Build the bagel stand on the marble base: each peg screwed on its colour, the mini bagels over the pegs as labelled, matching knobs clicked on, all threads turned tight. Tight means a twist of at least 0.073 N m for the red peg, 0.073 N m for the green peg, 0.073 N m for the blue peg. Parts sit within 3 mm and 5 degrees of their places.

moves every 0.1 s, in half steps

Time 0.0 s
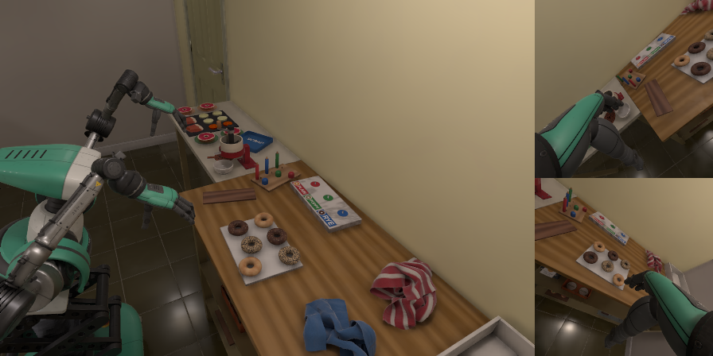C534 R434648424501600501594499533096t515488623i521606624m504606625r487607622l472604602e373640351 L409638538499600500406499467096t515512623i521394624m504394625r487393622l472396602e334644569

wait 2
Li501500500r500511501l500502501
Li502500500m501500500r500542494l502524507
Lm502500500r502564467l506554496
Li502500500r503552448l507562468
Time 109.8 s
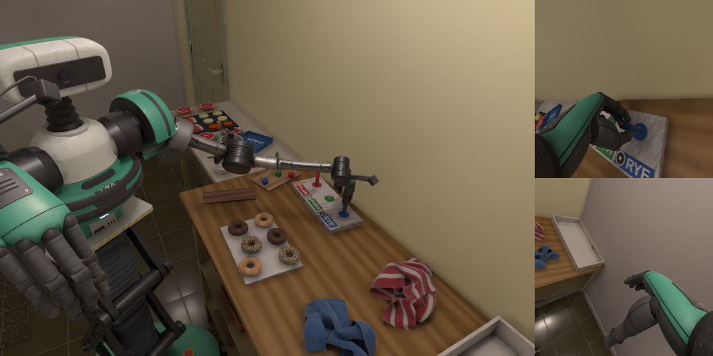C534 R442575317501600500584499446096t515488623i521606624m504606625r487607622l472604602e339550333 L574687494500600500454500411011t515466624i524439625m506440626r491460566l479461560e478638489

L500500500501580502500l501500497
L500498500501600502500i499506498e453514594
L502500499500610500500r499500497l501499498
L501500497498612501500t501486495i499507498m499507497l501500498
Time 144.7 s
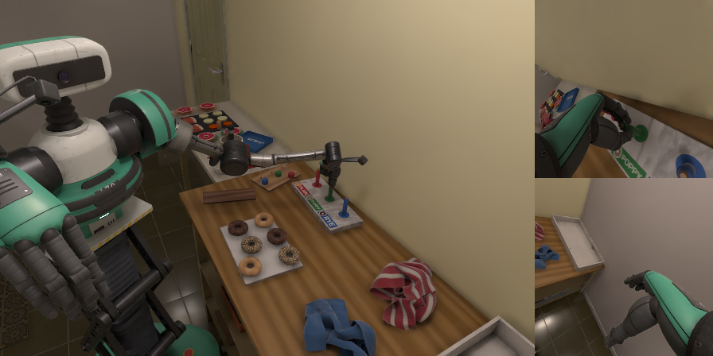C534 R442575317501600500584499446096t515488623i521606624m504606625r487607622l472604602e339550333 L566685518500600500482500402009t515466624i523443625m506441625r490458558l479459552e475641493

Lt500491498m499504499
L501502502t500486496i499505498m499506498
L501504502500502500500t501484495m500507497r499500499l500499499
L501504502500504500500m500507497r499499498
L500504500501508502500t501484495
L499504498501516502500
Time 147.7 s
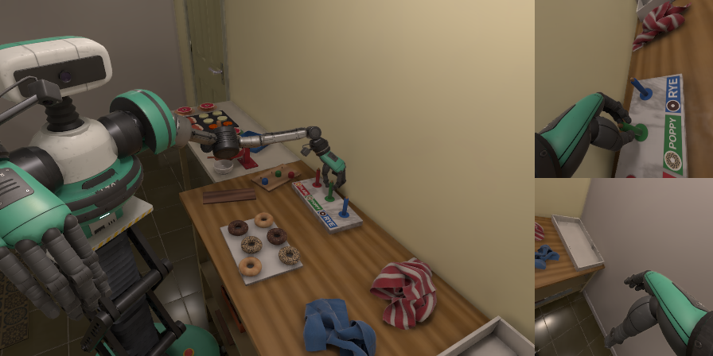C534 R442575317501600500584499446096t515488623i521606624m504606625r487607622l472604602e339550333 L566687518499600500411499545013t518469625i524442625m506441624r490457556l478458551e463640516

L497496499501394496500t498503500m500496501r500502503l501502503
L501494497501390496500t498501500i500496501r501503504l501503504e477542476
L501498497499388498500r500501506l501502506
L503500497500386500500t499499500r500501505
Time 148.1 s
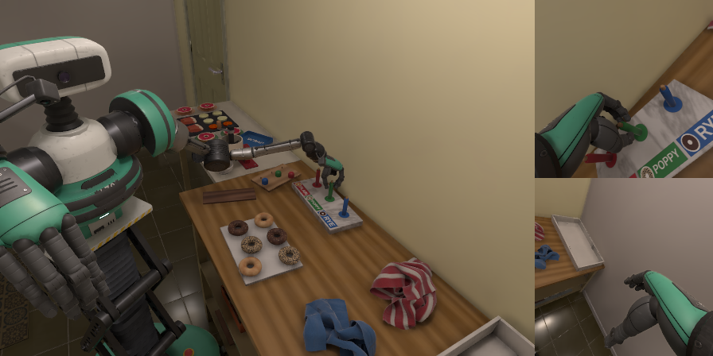C534 R442575317501600500584499446096t515488623i521606624m504606625r487607622l472604602e339550333 L565686518500600499405500469019t516471625i524437626m506437625r490460561l479461555e458650511

L502500499502386499500r500501503
L502498499502386499500r500500502l500500502
L502496499502390499500r500500502
L500496500502396499500
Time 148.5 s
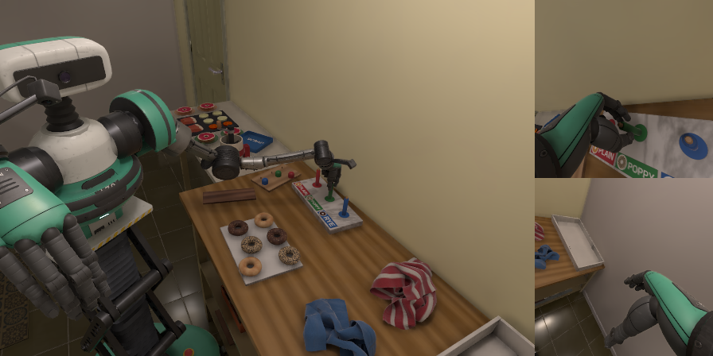C534 R442575317501600500584499446096t515488623i521606624m504606625r487607622l472604602e339550333 L566686518500600499449500414019t516471625i524437626m506437625r490460564l479461558e469647497

L499498498503416501500l500500501
L497498499501454502500r500500501
L497498499501484502500
hold
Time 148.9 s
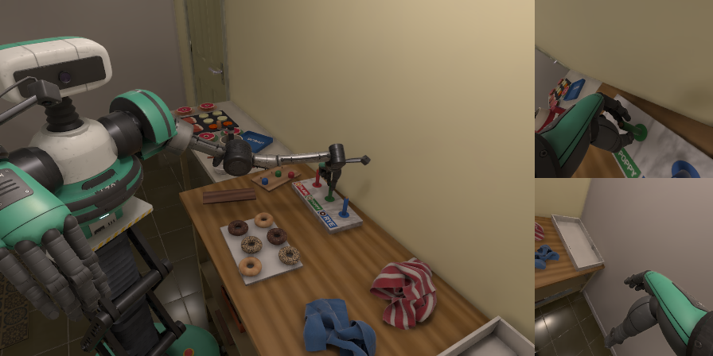C534 R442575317501600500584499446096t515488623i521606624m504606625r487607622l472604602e339550333 L566686518500600500495500400019t516471625i524437626m506437625r490460566l478461560e478638489

hold
L498500501500502500500t499494500i500505500m500505500
L497502499i500506500
L497502499500502500500t500494500i500506500m500505500
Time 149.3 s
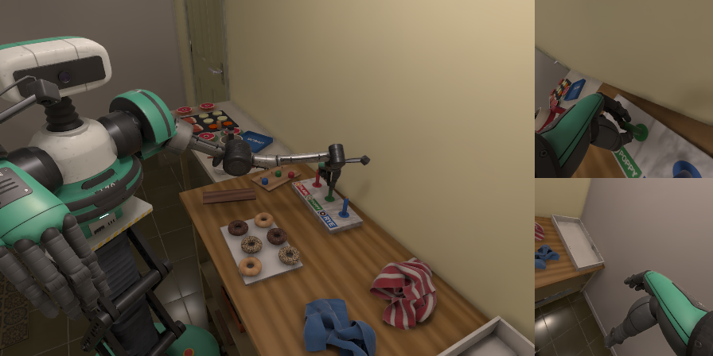C534 R442575317501600500584499446096t515488623i521606624m504606625r487607622l472604602e339550333 L565686518500600501495501400012t515467625i524440626m506440626r490460566l478461560e478638489

L498502501500508500500t500496499i499503499m500501499
L500500500500530500500t501491497i499505498m500504498r500500498l501500498
L500500500501554502500t501485494i498508496m500506496r500500497
L500500500501580502500t502483494i498510497m500507497l501500497
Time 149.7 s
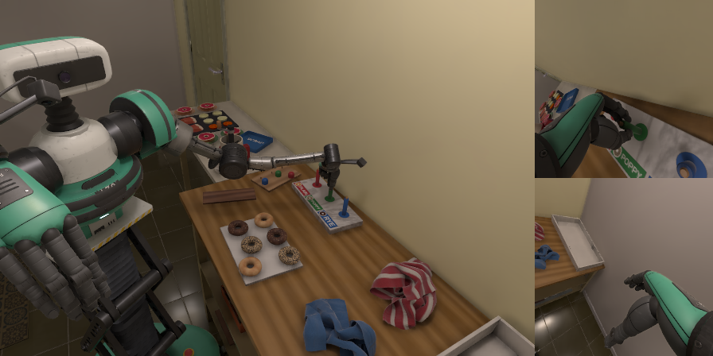C534 R442575317501600500584499446096t515488623i521606624m504606625r487607622l472604602e339550333 L565687518500600501481500402009t515465624i524440626m506441625r490460565l479461559e473644493

L500498500498600501500t501487495i498508497m500506497r500500497l501500497
L500498500498608501500m500505498r500500497e433530577
L500498500500608500500t501486495i498509497m500506498r500500497l501500498
L502498499500608500500t501483494i498510496m500507497r500500497l500500498
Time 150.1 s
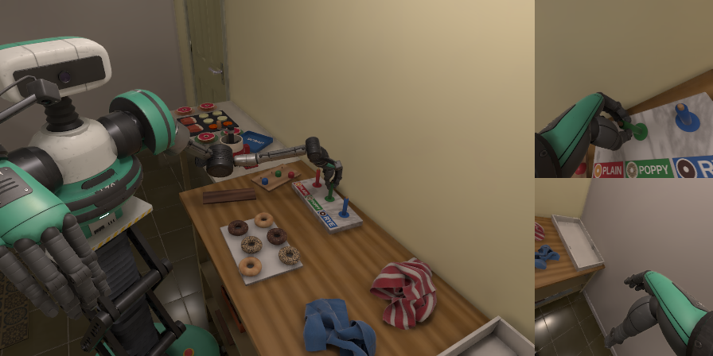C534 R442575318501600500584499446096t515488623i521606624m504606625r487607622l472604602e339550333 L565687518500600500416500446008t515464624i524441625m506442625r490460561l479461555e460651507

L502498499501608502500l500500498
L502498499501608502500t502482493r500499497l500500498
L502498499499606503500l500499498
L502498499498600501500
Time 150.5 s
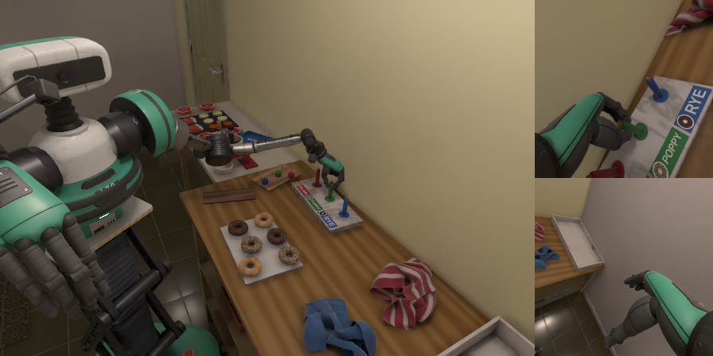C534 R442575317501600500584499446096t515488623i521606624m504606625r487607622l472604602e339550333 L565687518499600501402499521008t515465624i523442625m506442624r490460558l479460553e459645516

L502500499498594501500
L499500498498570501500r499499499l500499499
L499498498500534500500
hold
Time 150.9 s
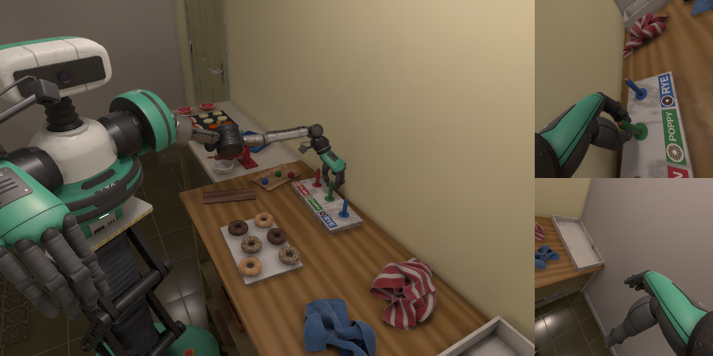C534 R442575317501600500584499446096t515488623i521606624m504606625r487607622l472604602e339550333 L565686518501600500424501565007t515465624i523442625m506443624r490459557l478459552e469635514

Li499509497r500498499l500499499
Li499508497r500499499
Lt500492498i499504499m500503499
Lt500501500i499500500m500500499r500501501l500501501
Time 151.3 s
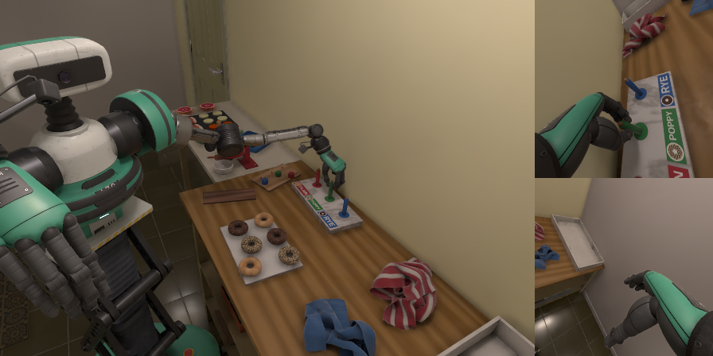C534 R442575317501600500584499446096t515488623i521606624m504606625r487607622l472604602e339550333 L565686519501600500424500565007t515464624i524442625m506443624r490458556l478458551e469635514

L499500498500490500500t500501500i499499500m500499500r500501501
L499500498500474500500t500501500i500498500m500498500
L499500496500446500500t500501500i500497500m500497501e460552501
L499500496499416498500t500502500i500497500m500497500
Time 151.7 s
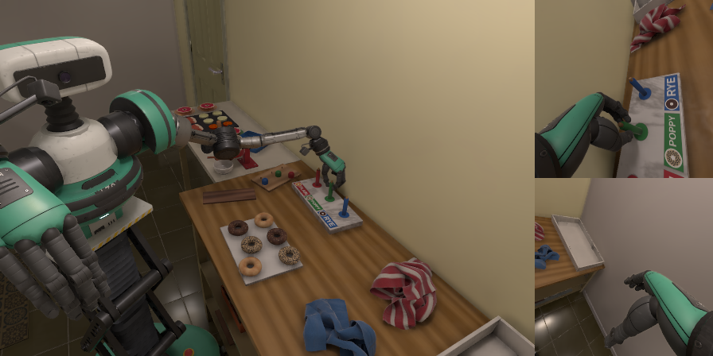C534 R442575317501600500584499446096t515488623i521606624m504606625r487607622l472604602e339550333 L565686518500600500413500549013t515468624i524439625m506441625r490459557l478459552e464641515

L499500498499396498500t501502499e451562487
L499498498499390498500
L499498498499386498500t500501500m500499500r500500502l501500501
L501498497501384497500m500499500l501501502
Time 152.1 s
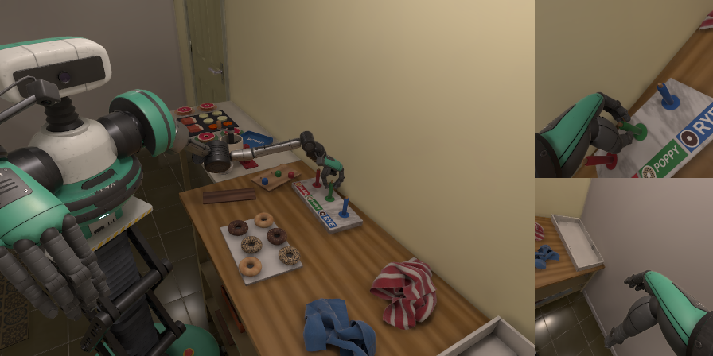C534 R442575317501600500584499446096t515488623i521606624m504606625r487607622l472604602e339550333 L565687518500600499404500474017t516470624i524437625m506438624r490459557l478459552e458651510

L502500499501384497500l501501502
L500500500502384499500r500500502
L500500500502388499500i500499500m500499501l500500503
L499498498503398501500r500500502l500500503
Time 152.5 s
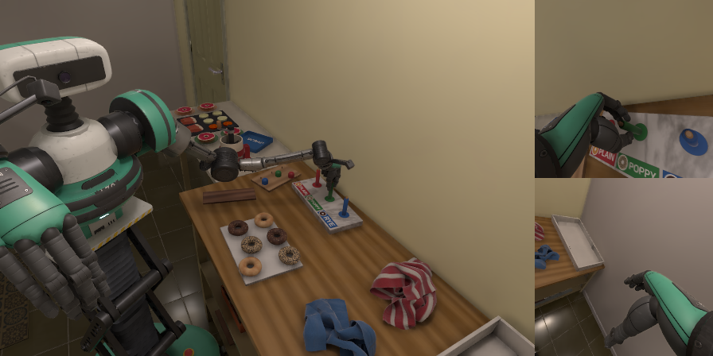C534 R442575317501600500584499446096t515488623i521606624m504606625r487607622l472604602e339550333 L565687518501600499454500411018t515470624i524437625m506437625r490459560l478460554e468649496

L499498498501412502500r500500502l500500503
L498498501501444502500r500500502
L498498501r500500502l500500502
Lr500500502
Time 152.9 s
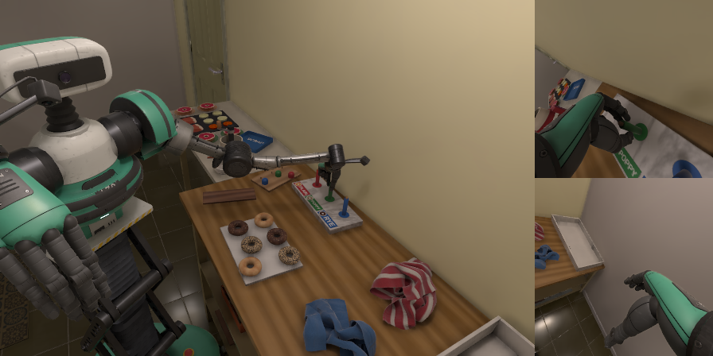C534 R442575317501600500584499446096t515488623i521606624m504606625r487607622l472604602e339550333 L565687518500600500495500400019t515470624i524436625m506437625r490459562l478460557e478639488

L498498501500500500500r500500502
Lr500500502l501500501
hold
Lt500498500i500502500m500503500r500501502l501501501
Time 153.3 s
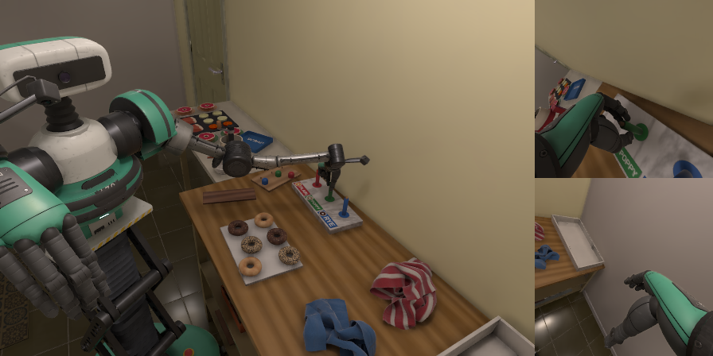C534 R442575317501600500584499446096t515488623i521606624m504606625r487607622l472604602e339550333 L565686518500600500495500400019t515470624i524436625m506437625r490459565l479460559e478639488

Lt500495500i500505500m500505500
L502502499500502500500m500505500
Lt500496500i500505500m500504500
L499500498500506500500t500498499i500502499m500502499
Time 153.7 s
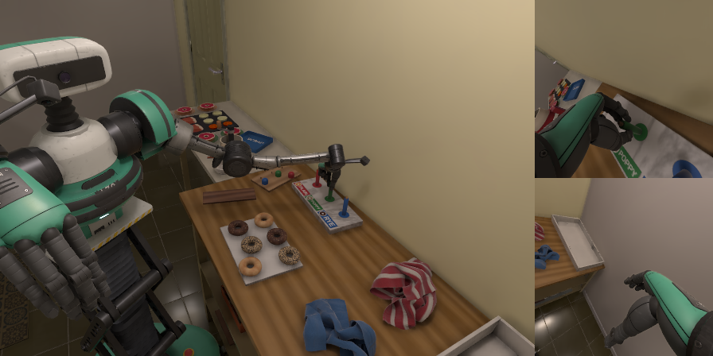C534 R442575317501600500584499446096t515488623i521606624m504606625r487607622l472604602e339550333 L565687518500600500494500400011t515466624i524440626m506441626r490460566l479461560e478639488

L499498498500528500500t501491497i499505498m500505497r500500498l500499498
L499500498501556502500t502484494i498508497m500508496r500500497l501500497
L500498500500582500500t501485495
L500498500500600500500i498509497r500500497l501500497
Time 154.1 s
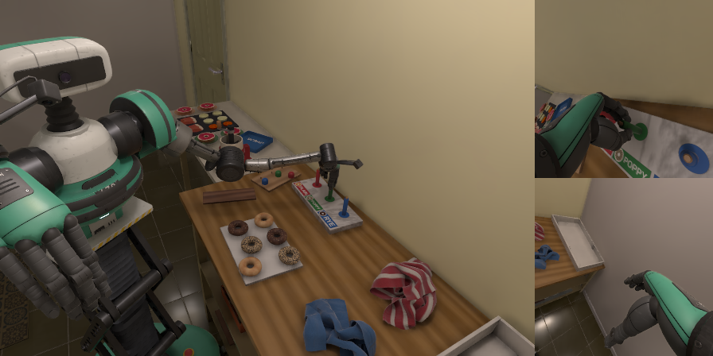C534 R442575317501600500584499446096t515488623i521606624m504606625r487607622l472604602e339550333 L565687518499600500459500409008t516464623i524440625m507442625r490460563l479461557e469648495

L502498499500608500500t501485495m499508496r500500497e435530572
L502498499501608502500t502483494i498510497m499509496l500500498
L502496499501608502500r500500497l500500498
L501498497498608501500i499509497l500500498
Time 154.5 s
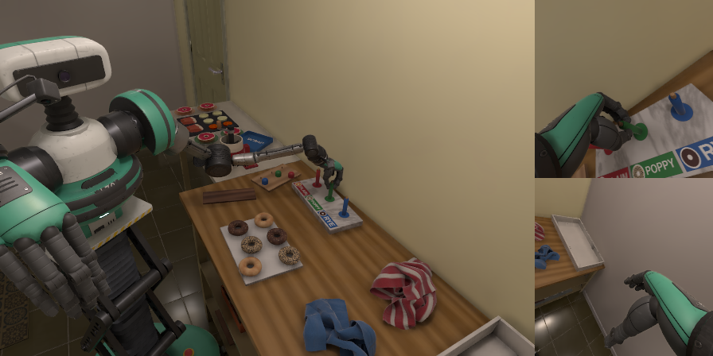C534 R442575318501600500584499446096t515488623i521606624m504606625r487607622l472604602e339550333 L565687518499600501407500464008t515464624i523441625m506443625r490460560l479461555e458651509

L501498497498608501500r500499497l500499498
L502498499498606501500
L502498499500600500500
L501498497501594502500t502482493r499499498l500499499
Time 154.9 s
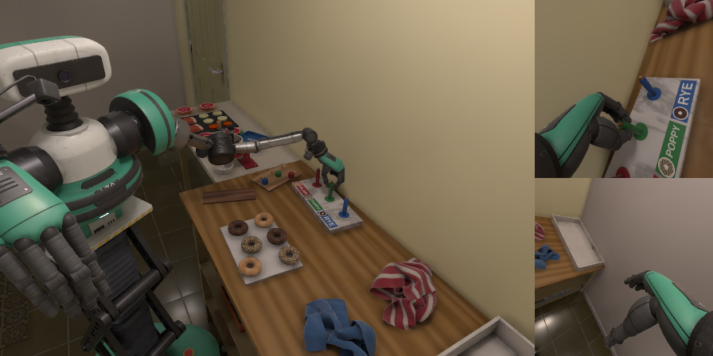C534 R442575318501600500584499446096t515488623i521606624m504606625r487607622l472604602e339550333 L565687519500600501408500538007t515465624i524442625m506443625r490459558l479460553e462643515

L499498498498570501500
L499498498498534501500
Lt501482493m500506497r500498499l500499499
hold
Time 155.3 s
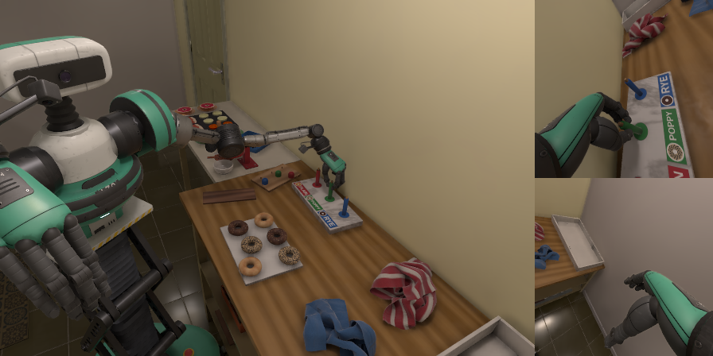C534 R442575317501600500584499446096t515488623i521606624m504606625r487607622l472604602e339550333 L565686518501600500424500565007t516465624i524442625m506444624r490458556l478459552e469635513

Lt501483494
Lt500492498i499504499m500503499r500501500
Lt500501500i500501500m500501500l500501501
L499500496500490500500t500501500i500499500m500499500
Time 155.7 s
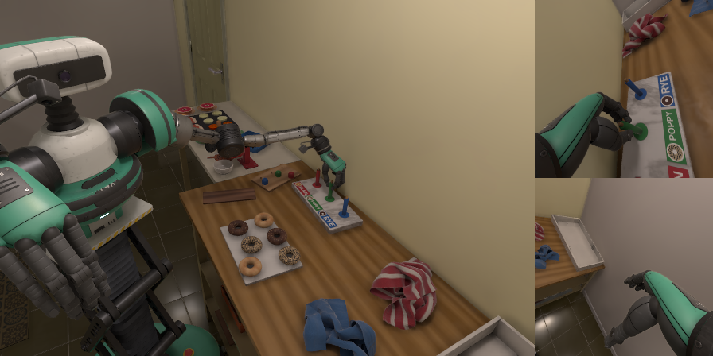C534 R442575317501600500584499446096t515488623i521606624m504606625r487607622l472604602e339550333 L565686518500600500424500565009t515466624i524441625m506443625r490458556l478458551e469635513

L499500498500474500500t500501500i500498500m500498500
L497500499500446500500t500501500i500497500m500497500
L499498496499416498500t501502500i500496500m500497500e444560508
L499498496499398498500
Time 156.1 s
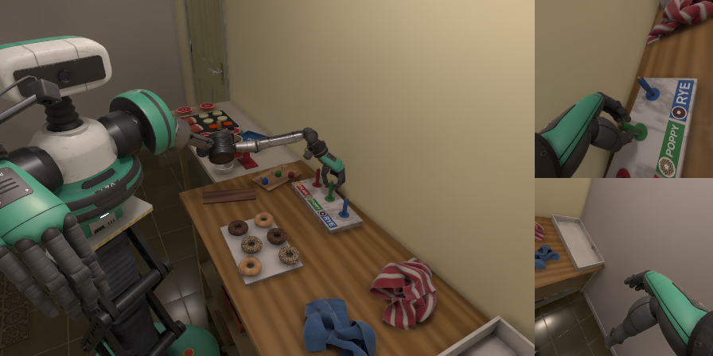C534 R442575317501600500584499446096t515488623i521606624m504606625r487607622l472604602e339550333 L565687518500600500403500524015t516469624i524438625m506440625r490458556l478459552e461644515

L499498498499392498500
L499498498501390497500
L501500497501388497500
L501500497501386497500
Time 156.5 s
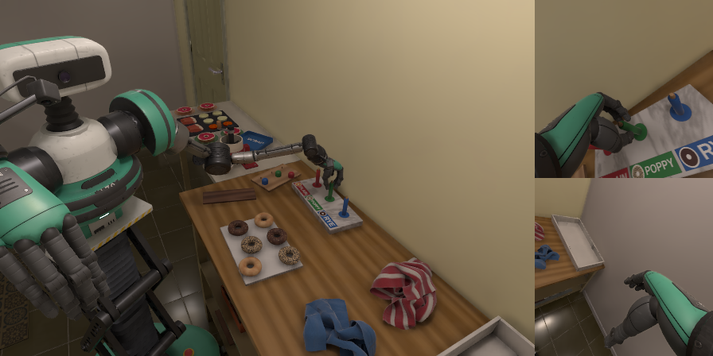C534 R442575317501600500584499446096t515488623i521606624m504606625r487607622l472604602e339550333 L565687518500600500415500447017t516469624i524437625m506438625r490458556l478459552e458651509

L500500500500384500500
L500500500500388500500m500500499
L500498500502396499500r500500501
L500498500503408501500t499500500m500498500r500501502l501500502
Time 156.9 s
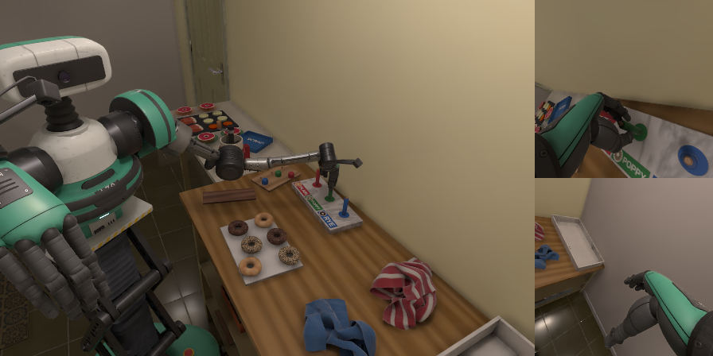C534 R442575317501600500584499446096t515488623i521606624m504606625r487607622l472604602e339550333 L565687518501600500477500403017t516469624i524437625m506439624r490459557l478459552e471646494

L499498498501440502500r500501506l501501505
L497498499501476502500t499501500m500498501r500501504
hold
Lr500500502l500500502
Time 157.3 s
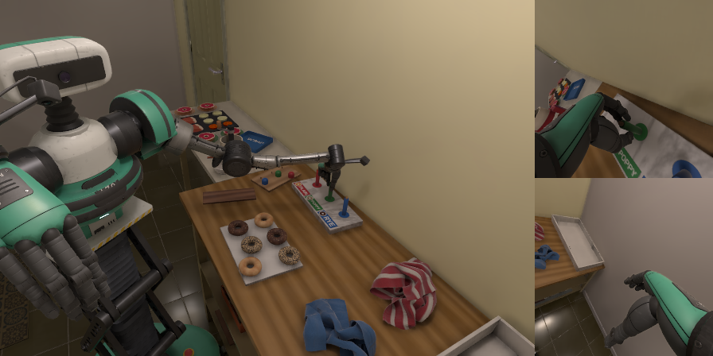C534 R442575317501600500584499446096t515488623i521606624m504606625r487607622l472604602e339550333 L565687518500600500495500400019t515470624i524437625m506437625r490460561l478460557e478639489

hold
Lr500500502l500500502
Lt500495500i500505500m500505500r500500504l501501502
Lr500500503
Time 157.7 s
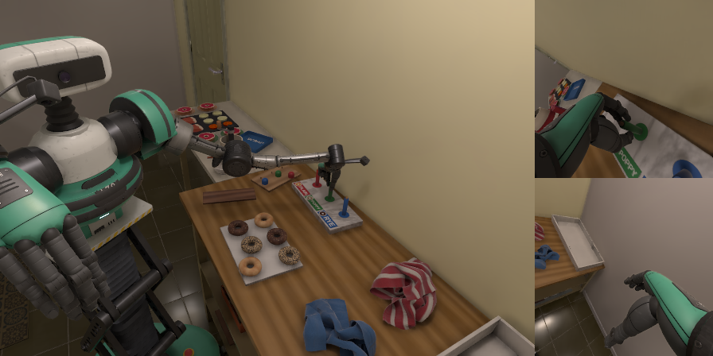C534 R442575317501600500584499446096t515488623i521606624m504606625r487607622l472604602e339550333 L565687518500600500495500400015t515468624i524439626m506439625r490460565l479461559e478639489

L500500500500502500500i500505500
Lt500498500i499501500
L500500500500514500500t500495499i499503499m500502499r500500499
L502498499500538500500t501490497i498506498m500504498r500500497l500500498
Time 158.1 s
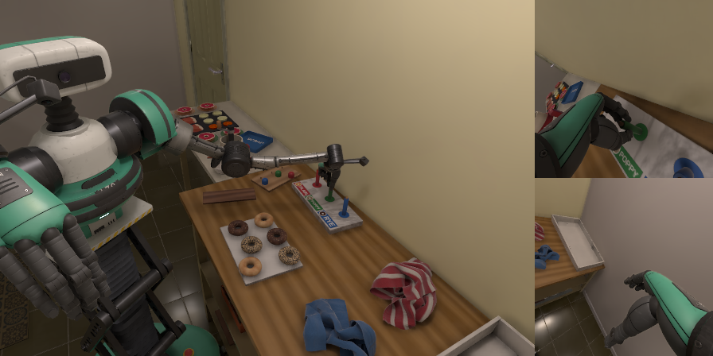C534 R442575317501600500584499446096t515488623i521606624m504606625r487607622l472604602e339550333 L565687518500600500487500401010t515465624i524440626m506441625r490460565l479461559e477640490

L500500500501566502500t501487495i499508497m500506497l501500497
L500498500501590502500r500500497
L500498500500604500500t501488496i499508498m500507498r500500497l501499497
L500498500500608500500i498508498r500500497
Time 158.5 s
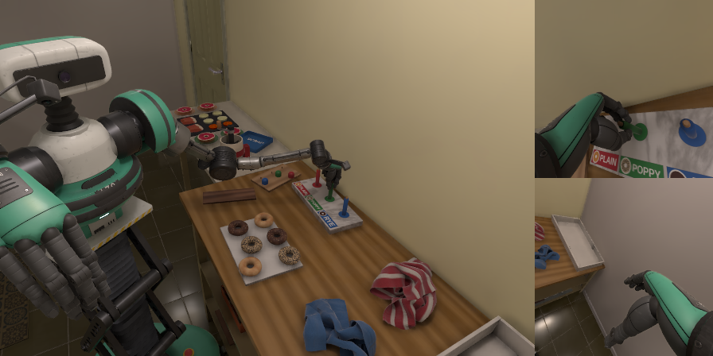C534 R442575317501600500584499446096t515488623i521606624m504606625r487607622l472604602e339550333 L565687518500600500436500423008t515464624i524442625m506442625r490460562l479461556e464651501

L500498500500608500500t501487496r500500497l500500498
L500498500499608503500t502484495i498508497m500507497r500500497l500500498
L500498500499608503500t502482494i498509497m500508496l500500498e491480543
L500500500499608503500t502481493i498510496r500499498l500499498
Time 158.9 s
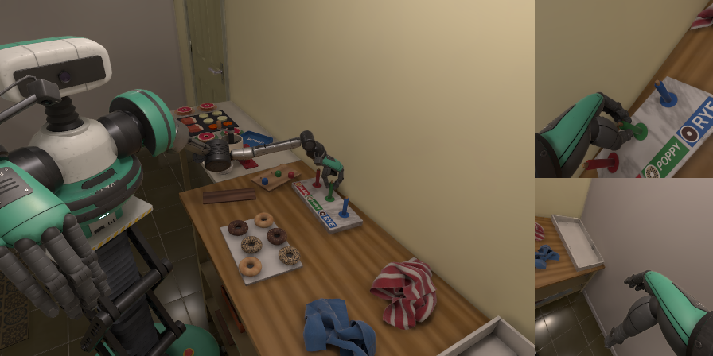C534 R442575317501600500584499446096t515488623i521606624m504606625r487607622l472604602e339550333 L565687518499600501400499500007t515465624i524442626m506443625r490460558l479460553e458649512

L500500500500606500500l500499498
L500500500500598500500r499499498
L500500500498586501500
L499500498498554501500
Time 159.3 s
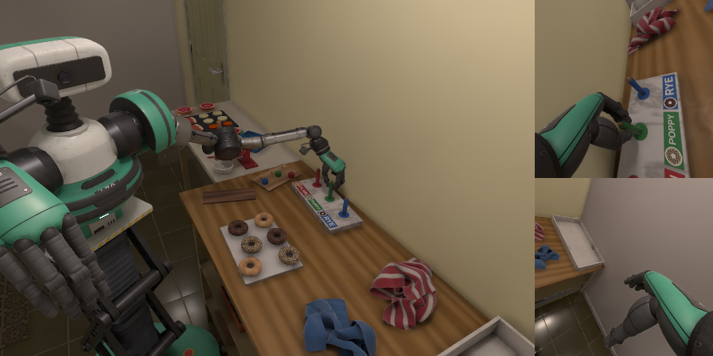C534 R442575317501600500584499446096t515488623i521606624m504606625r487607622l472604602e339550333 L565686518500600500421501562007t515465624i524442625m506443625r490459557l479459551e467638514

L499500498500522500500i498509497r500498499l500499499
hold
Lt501484494i499507497m500507497
Lt500487496i499506498m500505498
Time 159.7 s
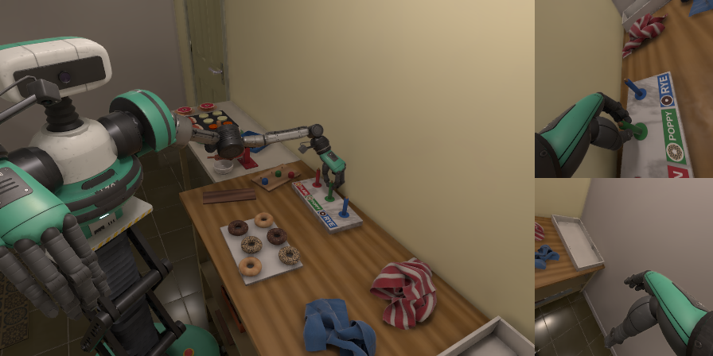C534 R442575317501600500584499446096t515488623i521606624m504606625r487607622l472604602e339550333 L565686518501600500424501565007t515465624i524442625m506442625r490457556l478458551e469636513

hold
Lt500493498i499503499m500503499
Lt500499500i499500500m499500500
L499500498500490500500t500501500i500499500m500499500
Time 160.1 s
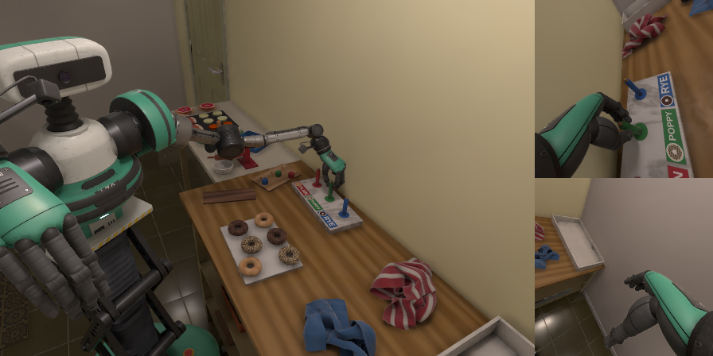C534 R442575317501600500584499446096t515488623i521606624m504606625r487607622l472604602e339550333 L565686518501600500424501565009t515466625i524441626m506442625r490457556l478458551e469636513

L499498498500476500500t500501500i500498500m500498500
L499500498500450500500t500501500i500498500m500498500
L499498498499420498500t501502500i500497500m500497500
L499498498499398498500t501503499i500497500m500497500e449556498
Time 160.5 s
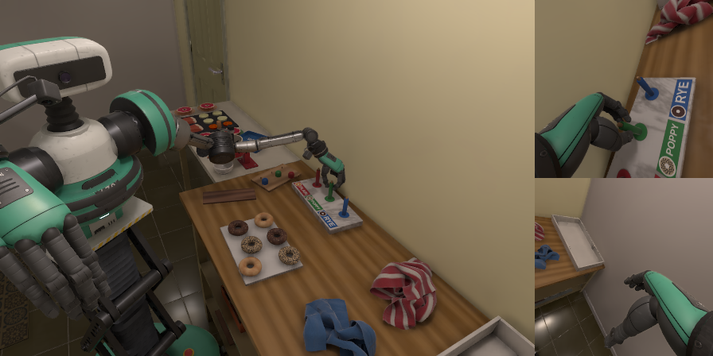C534 R442575317501600500584499446096t515488623i521606624m504606625r487607622l472604602e339550333 L565687518500600500403500526014t515468625i524439625m506439625r490457556l478458551e461643516

L499496498499390498500
L501498497499386498500t500501500i500498500m500498500r500501502l500501501
L501498497501384497500r500502506l501502505
L503500497501384497500r500501505l500501504
